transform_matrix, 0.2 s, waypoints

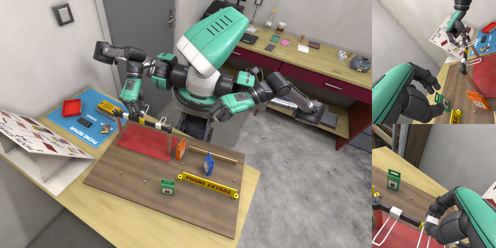R 405 -177 252, 4 23 -97, 100 -1 4, 8, tips 15 34 124, 24 57 125, 6 58 125, -10 42 56, -22 42 51. L 387 122 323, 16 -29 -94, -47 82 -33, 24, tips 15 -27 125, 24 -66 126, 6 -66 125, -10 -40 66, -21 -39 60. Base. Camera 869 113 808, -64 -14 -75, -30 95 8
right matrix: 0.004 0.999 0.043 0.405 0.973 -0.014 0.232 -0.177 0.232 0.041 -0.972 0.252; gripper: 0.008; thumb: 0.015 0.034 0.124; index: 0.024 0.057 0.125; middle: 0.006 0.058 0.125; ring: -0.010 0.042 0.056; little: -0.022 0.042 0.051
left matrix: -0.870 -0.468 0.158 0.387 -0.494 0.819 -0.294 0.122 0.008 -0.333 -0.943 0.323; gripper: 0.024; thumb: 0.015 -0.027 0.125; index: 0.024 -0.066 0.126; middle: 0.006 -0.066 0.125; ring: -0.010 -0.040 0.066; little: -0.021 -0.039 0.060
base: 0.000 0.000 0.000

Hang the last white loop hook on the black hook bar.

right matrix: 0.007 0.999 0.042 0.405 0.972 -0.017 0.232 -0.177 0.233 0.039 -0.972 0.252; gripper: 0.000; thumb: 0.017 0.045 0.121; index: 0.023 0.051 0.124; middle: 0.005 0.053 0.123; ring: -0.011 0.043 0.055; little: -0.021 0.041 0.051
left matrix: -0.870 -0.468 0.158 0.387 -0.493 0.819 -0.294 0.122 0.008 -0.334 -0.943 0.323; index: 0.024 -0.067 0.126; ring: -0.010 -0.040 0.065; little: -0.021 -0.040 0.059
